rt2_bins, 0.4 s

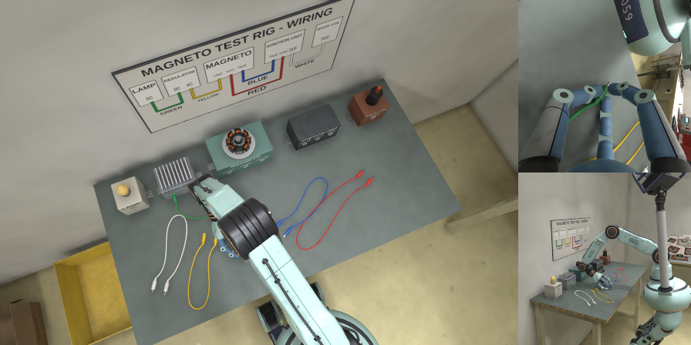R 308 115 837, -80 -14 -58, -44 80 40, 11, tips 0 -12 145, 12 7 147, -12 9 146. Base. Camera 179 115 2003, 29 -13 -95, -38 -93 1

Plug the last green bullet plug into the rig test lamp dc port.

0 128 128 128 128 128 128 255 128 130 127 125 125 126 131 126 125 128 128 128
